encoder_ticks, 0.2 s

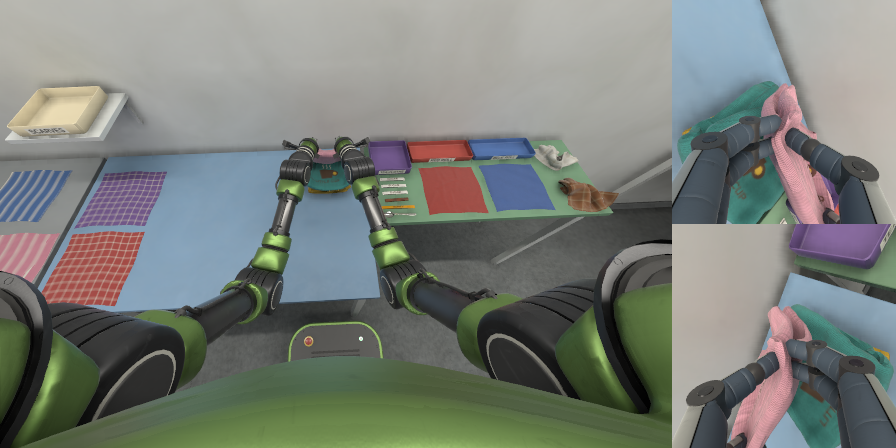R joints -15 20 84 6 -22 155, 771 -62 943, 70 0 -72, -64 -46 -62, 3, tips 0 -11 143, 12 9 144, -12 10 145. L joints -14 19 84 5 -23 156, 770 67 942, 69 1 -72, 65 -45 61, 2, tips 0 9 142, 12 -10 145, -12 -10 145. Torso joints 617. Base. Camera 100 -3 1604, 47 -2 -88, -4 -100 0
1881,2272,3000,2120,1796,3810,3,0,-11,143,12,9,144,-12,10,145,1884,2270,3005,2106,1791,3823,2,0,9,142,12,-10,145,-12,-10,145,617,0,0,2048

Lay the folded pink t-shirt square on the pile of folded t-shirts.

1877,2240,3013,2120,1813,3806,1,0,5,135,12,-4,139,-12,-2,139,1880,2237,3018,2106,1808,3821,0,0,-7,135,12,3,139,-12,3,139,617,0,0,2048
